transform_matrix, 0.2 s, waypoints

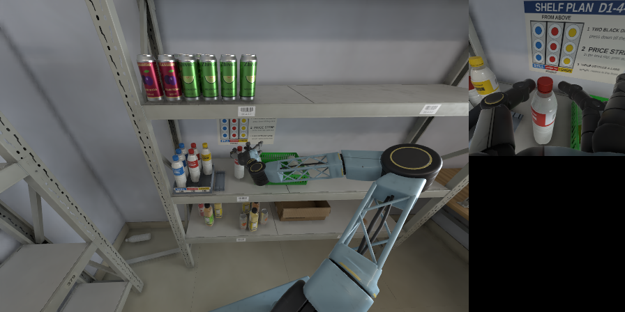R 799 -75 1147, 99 0 -13, 0 -100 0, 44, tips 0 -35 176, 30 125 157, 0 32 178, -30 122 159. Base. Head -15 34. Camera 25 179 1651, 80 -22 -56, -27 -96 0
matrix: 0.131 -0.001 0.991 0.799 -0.004 -1.000 0.000 -0.075 0.991 -0.004 -0.131 1.147; gripper: 0.044; thumb: 0.000 -0.035 0.176; index: 0.030 0.125 0.157; middle: 0.000 0.032 0.178; ring: -0.030 0.122 0.159
base: 0.000 0.000 0.000
head: -0.270 0.594

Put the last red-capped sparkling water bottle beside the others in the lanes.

matrix: 0.218 -0.166 0.962 0.800 -0.031 -0.986 -0.163 -0.072 0.975 0.006 -0.220 1.148; gripper: 0.037; thumb: 0.000 -0.030 0.175; index: 0.030 0.123 0.159; middle: 0.000 0.026 0.177; ring: -0.030 0.123 0.158
